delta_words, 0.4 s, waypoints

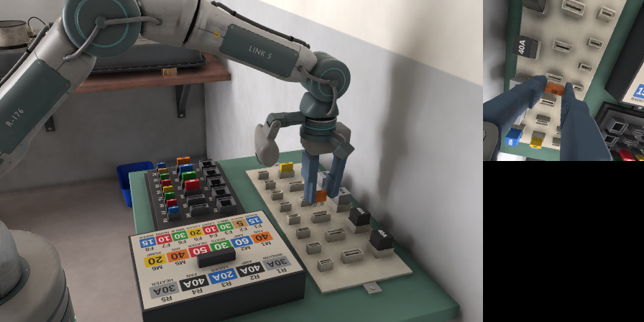R 146 464 744, 0 100 0, -96 0 -28, 30. Base. Camera 1336, 0 46 89, 100 0 0

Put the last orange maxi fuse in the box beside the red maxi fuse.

R left 150 up 18 away 21 tipaway 0 close 30 B500500500
